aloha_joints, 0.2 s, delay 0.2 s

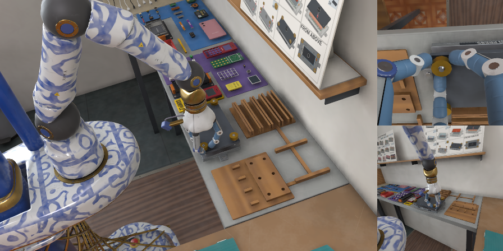R joints 47 24 34 127 -24 35 -45, 401 -105 902, 0 -1 -100, 64 77 -1, 26, tips 0 -20 146, 21 9 147, -17 10 146. Torso joints 542. Base. Camera 189 -841 1695, 18 72 -68, 91 -38 -17
[0.813, 0.413, 0.596, 2.217, -0.420, 0.617, -0.789, 0.18, 0.000, -0.020, 0.146, 0.021, 0.009, 0.147, -0.017, 0.010, 0.146, 0.542, 0.000, 0.000, 0.000]

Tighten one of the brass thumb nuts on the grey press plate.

[0.820, 0.404, 0.605, 2.214, -0.412, 0.628, -0.804, 0.24, 0.000, -0.025, 0.146, 0.022, 0.013, 0.147, -0.021, 0.012, 0.147, 0.542, 0.000, 0.000, 0.000]
